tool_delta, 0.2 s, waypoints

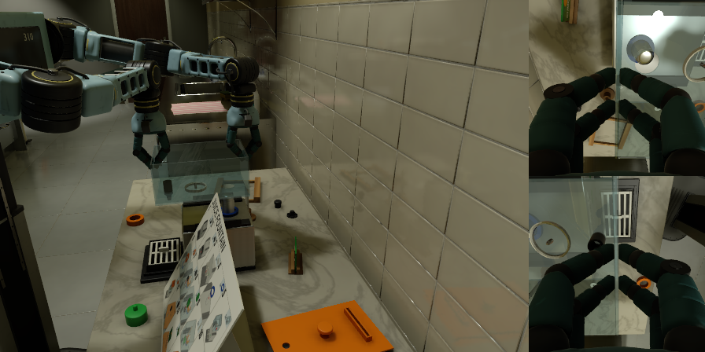R -292 354 983, 0 100 0, -98 0 -19, 0, tips 19 -7 130, 19 6 130, -19 6 130, -19 -7 130. L -59 352 1027, 0 100 1, -98 0 -20, 0, tips 19 7 129, 19 -6 130, -19 -7 130, -19 7 130. Base. Camera 1423, 0 38 93, 100 1 0

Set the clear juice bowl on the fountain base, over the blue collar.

R502502509500500500501t500517491i500472482m500472482r500528481 L501502509500500500500t500482490i500529479m500522487r500471481 B500500500
